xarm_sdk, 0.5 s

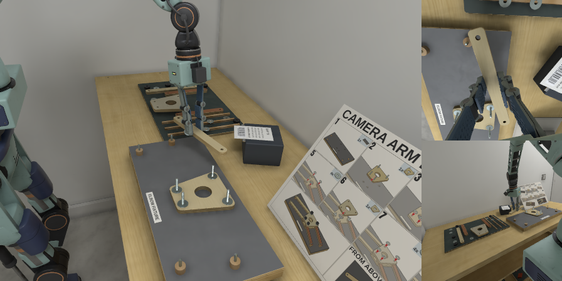R 542 -195 121, 4 -16 -99, 95 30 -1, 24. Base. Camera 302 -897 541, 33 78 -53, 93 -36 5
arm.set_servo_cartesian([541.7, -194.7, 120.8, -179.7, 9.5, 107.7])
arm.set_gripper_position(149)
base.move(0.0, 0.0, 0.0)

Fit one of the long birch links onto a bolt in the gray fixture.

arm.set_servo_cartesian([541.8, -205.0, 113.4, -179.8, 10.1, 106.5])
arm.set_gripper_position(98)
base.move(-0.1, 0.1, 0.0)
